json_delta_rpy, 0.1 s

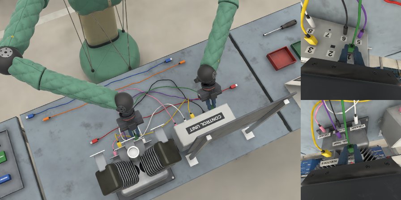R 982 -127 1076, 52 0 -85, -1 100 0, 17. L 984 295 998, 57 1 -82, -1 100 0, 17. Base. Camera 1294 -198 2401, -31 15 -94, 41 91 1

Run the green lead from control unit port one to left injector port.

{"right": {"position": {"x": 2.0, "y": -0.2, "z": 0.2}, "grip": 0.00}, "left": {"position": {"x": 0.4, "y": -0.2, "z": 0.1}, "grip": 0.00}}
